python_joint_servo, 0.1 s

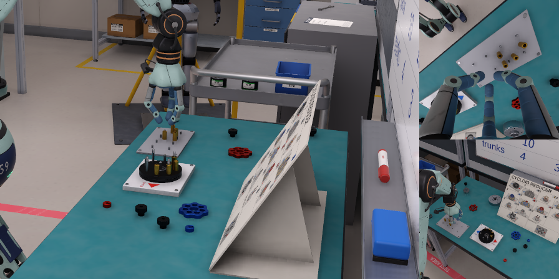R joints -31 26 107 -7 39 6, 390 247 80, 0 0 -100, 86 52 0, 20, tips 0 -18 147, 16 9 146, -15 9 147. Torso joints 262. Base. Camera 957 -1376 656, -25 90 -34, 96 28 5
arm.servo_j([-0.546, 0.462, 1.870, -0.128, 0.687, 0.096])
arm.gripper.move(0.020)
arm.move_thumb(0.000, -0.018, 0.147)
arm.move_index(0.016, 0.009, 0.146)
arm.move_middle(-0.015, 0.009, 0.147)
torso.move(0.262)
base.move(0.000, 0.000, 0.000)

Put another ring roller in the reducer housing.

arm.servo_j([-0.610, 0.498, 1.854, -0.129, 0.675, 0.316])
arm.move_index(0.015, 0.008, 0.146)
